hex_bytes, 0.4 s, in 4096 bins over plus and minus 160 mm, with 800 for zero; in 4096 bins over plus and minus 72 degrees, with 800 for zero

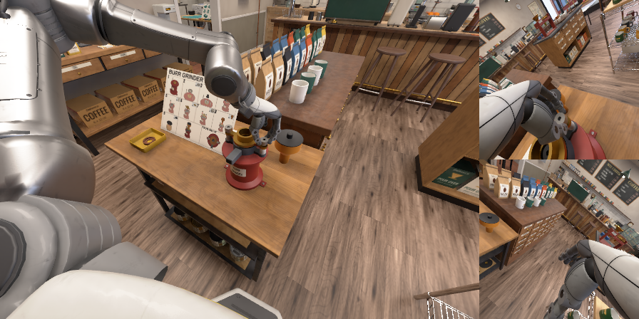R 500 103 76, 0 100 0, 42 0 91, 104, tips 9 -10 133, 25 112 135, 7 113 135, -11 113 131. L 71 334 412, 0 100 1, -89 0 -46, 16, tips 16 -35 133, 26 -67 135, 7 -68 135, -11 -46 60. Base. Head 25 45. Camera 546, 0 71 70, 100 0 0

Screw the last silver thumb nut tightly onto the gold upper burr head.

8058017FF8008008000008008008008008008008008008008008008007FA8017F87FB8097F4F5C80D97289981F7488407FE76583F800800800800800800800800
